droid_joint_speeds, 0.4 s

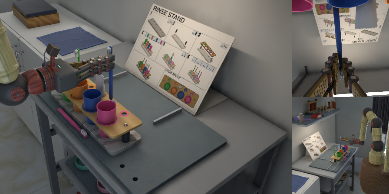R joints 71 16 45 108 129 82 10, 418 -475 1075, 93 -35 -2, 35 93 3, 8. Torso joints 262. Base. Camera -259 -968 1519, 73 39 -56, 49 -87 5

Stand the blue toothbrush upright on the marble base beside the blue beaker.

[0.00, 0.17, 0.08, -0.11, 0.04, 0.07, -0.09, 0.95, 0.000, 0.000, 0.000, 0.000]
